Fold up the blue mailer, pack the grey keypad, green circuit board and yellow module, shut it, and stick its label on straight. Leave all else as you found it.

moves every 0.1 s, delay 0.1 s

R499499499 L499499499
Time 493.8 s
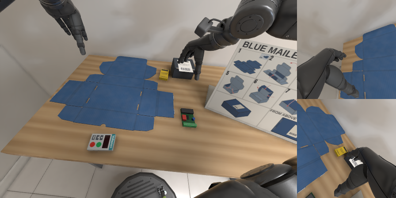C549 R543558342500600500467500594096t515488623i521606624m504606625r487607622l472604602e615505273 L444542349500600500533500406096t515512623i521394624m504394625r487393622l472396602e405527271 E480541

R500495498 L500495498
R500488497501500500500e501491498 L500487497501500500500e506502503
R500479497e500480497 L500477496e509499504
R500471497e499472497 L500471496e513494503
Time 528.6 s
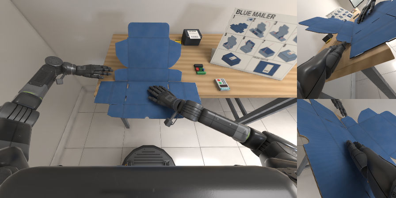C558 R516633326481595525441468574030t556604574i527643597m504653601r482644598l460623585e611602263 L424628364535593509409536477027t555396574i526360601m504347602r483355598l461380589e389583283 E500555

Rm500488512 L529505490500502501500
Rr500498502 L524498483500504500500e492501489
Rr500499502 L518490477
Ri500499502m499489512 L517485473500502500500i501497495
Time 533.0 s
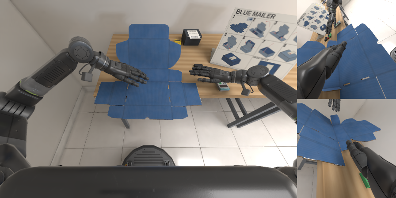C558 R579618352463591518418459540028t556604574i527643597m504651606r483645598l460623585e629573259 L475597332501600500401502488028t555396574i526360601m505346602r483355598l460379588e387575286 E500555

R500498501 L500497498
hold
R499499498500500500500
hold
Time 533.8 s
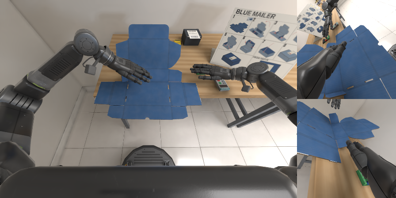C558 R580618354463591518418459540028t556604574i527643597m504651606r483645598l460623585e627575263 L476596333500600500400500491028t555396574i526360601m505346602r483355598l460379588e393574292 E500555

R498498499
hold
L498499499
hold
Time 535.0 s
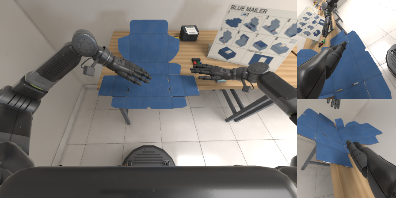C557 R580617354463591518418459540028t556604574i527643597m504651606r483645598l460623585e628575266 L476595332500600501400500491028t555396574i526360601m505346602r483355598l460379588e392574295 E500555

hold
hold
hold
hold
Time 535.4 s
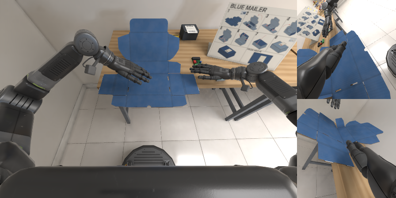C558 R579619354463591517418459540028t556604574i527643597m504651606r483645598l460623585e627575262 L476597332500600499400500491028t555396574i526360601m505346602r483355598l460379588e392574290 E500555

hold
hold
hold
hold
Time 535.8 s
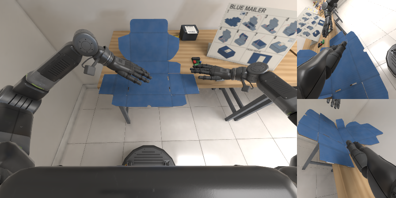C558 R580618354463591518418459540028t556604574i527643597m504651606r483645598l460623585e627575264 L476596333500600500400500491028t555396574i526360601m505346602r483355598l460379588e392574292 E500555

hold
hold
Lt501501500i500497497l500497497
Lt514512507i499503504m500504504r500501501
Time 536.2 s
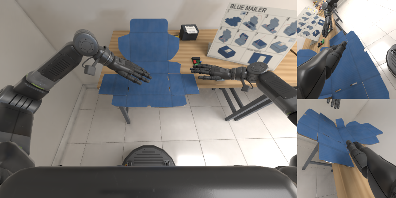C558 R579618354463591518418459540028t556604574i527643597m504651606r483645598l460623585e627575263 L476596332500600500400500491028t555396574i526359601m505346602r483355598l460379588e392574292 E500555

Lt523538524i497516514m500516514r501507507l501500500
Lt509567541i496526520m499529518r503519516l504506507
Lt470586543i496526517m499533517r504523517l508513513
Lt441579526i498516509m500528510r503521513l509514513
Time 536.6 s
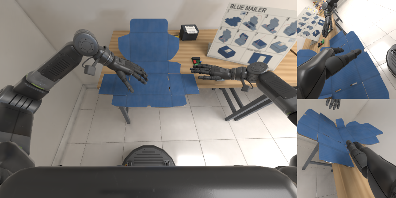C558 R580618354463591518418459540028t556604574i527643597m504651606r483645598l460623585e627575263 L476596333500600500400500491057t574446607i523379617m504370619r485369610l463381590e392574292 E500555

Lt453545509i499511505m500518504r502518508l506509508
Lt477524497r501513505l503504503
Lt489509497l502504503
L502501502t493503499i500503501m500503500r500506501l501504503
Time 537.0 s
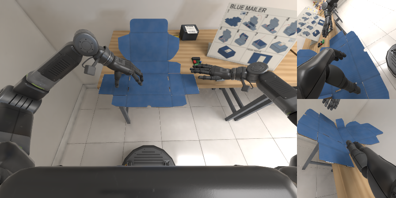C558 R580618354463591518418459540028t556604574i527643597m504651606r483645598l460623585e627575263 L476596333500600500400500491096t521509624i521394624m504393625r487391621l471394601e392574292 E500555

L510507512500502500500
L518514523500504501500t499497501i500503501m500504500r500504500l501502501
L524518531500506501500t500494502i500503501m500501501r500503500l501502501
L524520532500506501500t500499500i500502500m500501500r500501500l500501500
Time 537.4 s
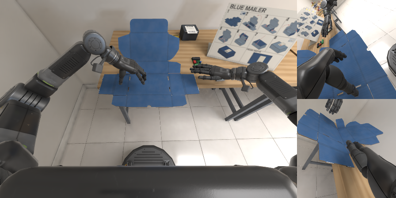C558 R580618354463591518418459540028t556604574i527643597m504651606r483645598l460623585e627575263 L481600339499600500400499494096t515509624i521397625m504397625r487397622l472398603e397575295 E500555

L520519529501504500500t500497500i500503500r500503500l500501501
L513517524501502500500t500489502i500505501m500504500r500505500l500504502
L506515519501501500500t500497500i500502500m500503500r500503500l500499500
L500514515t500497499i500504499m500505500r500505500l500502501
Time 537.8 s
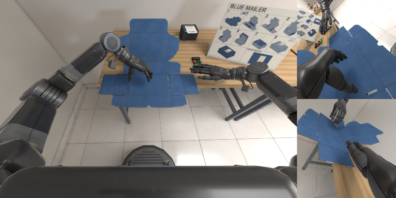C558 R579618354463591518418459540028t556604574i527643597m504651605r483645598l460623585e627575263 L488607350498600499400498500085t515501626i521402626m504399625r488401622l472401605e409577302 E500555

L497513513i500502499m500505500l500501500
R499499508 L496511510t500497500i500504500m500505500r500505500l500505502
R497501534500499500500 L498510506t500497500i500504500m500505500r500504500l500505502
R494504555 L500511503t500495500i500506500m500505500r500505500l500506503
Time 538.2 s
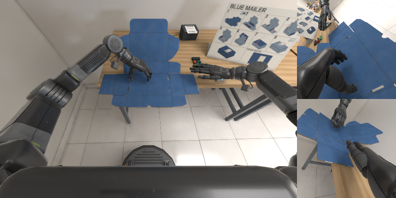C558 R579618356463591518418459540028t556604574i527643597m504651605r483645598l460623585e627576264 L488613355498600500400498500079t515499624i521406625m504405625r488406622l472403606e412578303 E500555

R490508556500498499500 L501511501m500505500
R489514540500499497500 L502510500t500490500i500505500r500504500l501505502
R488525519499500495500 L502507498t499500500i500501500m500501500r500501500
R490530503498500494500 L502505498t500498500i500502500m500501500r500502500
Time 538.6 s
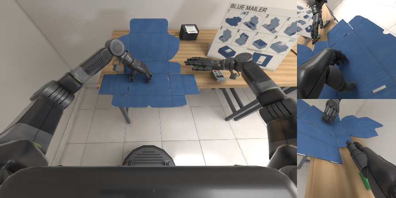C558 R576623375464592516416461538028t556604574i527643597m504651605r483645598l460623585e612580283 L489617355498600500400498500065t515492624i521413625m504410625r488412622l472410609e414580302 E500555

R494522497498500495500e495503503 L501502498t500502500m500503500
Re499499502 Li500501500
R499499500 Lm500502500
hold
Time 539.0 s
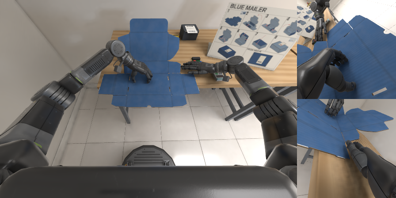C558 R575630375469594514415466539028t556604574i527643597m504651605r483645598l460623585e609581286 L489618356499600500400499500064t515493624i521414625m504413625r488413622l473411609e414581302 E500555

Li500499500m500502501
hold
L498503499
L498506499
L498508499
L497510498
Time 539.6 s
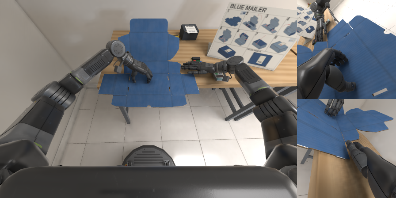C558 R574630375469594514415466539028t556604574i527643597m504651605r483645598l460623585e609581287 L490618356500600501400500500064t515493624i521414625m504414625r488413622l473411609e414581303 E500555

L497511498m501500501
Lt500499500
Lm501499501
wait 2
R485501498 Lm500498501
